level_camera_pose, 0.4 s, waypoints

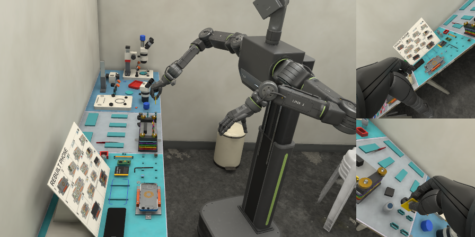R -71 849 1764, -4 100 0, -100 -4 -6, 0, tips 12 35 104, 20 45 106, 6 46 105, -8 34 49, -18 33 44. L 256 629 1065, 0 100 0, 100 0 9, 81, tips 13 10 103, 18 -89 104, 3 -90 105, -11 -90 102, -24 -88 86. Base. Camera 1016, 4 48 87, 100 -7 0
R482712691496600500400496494000t500500500i500500500m500500500r500500500l500500500 L564657516500600500600500509081t500500500i500500500m500500500r500500500l500500500 B500500500

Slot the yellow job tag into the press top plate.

R481713660496600499400496493000t506536478i495482490m498484490r499501499l500501499
